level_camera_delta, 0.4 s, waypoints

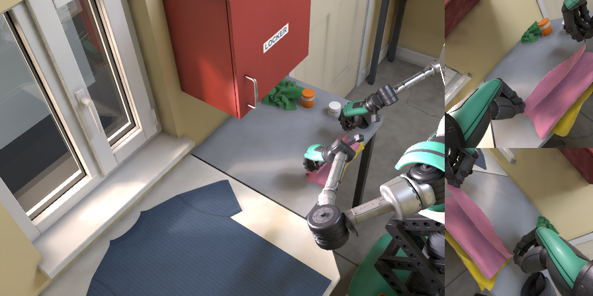R 367 1332 1293, -5 100 5, -93 -6 37, 0, tips 14 42 122, 20 55 125, 4 54 124, -12 51 122, -28 53 110. L 221 1331 1109, -4 100 4, 59 6 -81, 0, tips 13 -44 125, 21 -50 126, 3 -48 126, -12 -47 122, -28 -49 109. Base. Camera 2169, -7 73 68, 100 9 0

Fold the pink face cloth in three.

R521521482511500513500t502504499i500496499m500500500r500500500l500500500 L522521483511500513500t503487496i499509497m501504498r500499500l500499500 B500500500
